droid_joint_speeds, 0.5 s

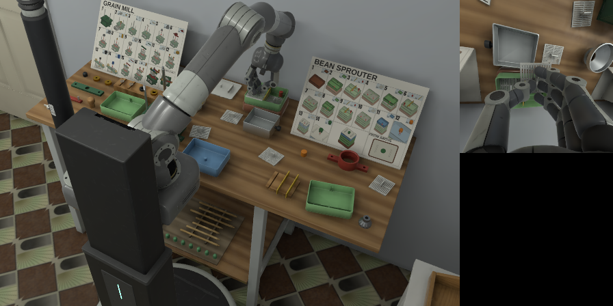R joints 19 52 23 75 -27 70 -119, 710 -6 148, -5 20 -98, -16 96 21, 0, tips 0 -12 175, 30 4 176, 0 11 178, -30 6 177. Torso joints 817. Base. Camera -669 -621 1282, 63 33 -70, 48 -87 2

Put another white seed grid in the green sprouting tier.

[-0.16, 0.30, -0.04, -0.45, -0.03, 0.12, 0.07, 1.00, 0.000, 0.000, 0.000, 0.000, 0.000, 0.000, 0.000, 0.000, 0.000, 0.000, 0.000, 0.000, 0.000, 0.000, 0.000, 0.000]
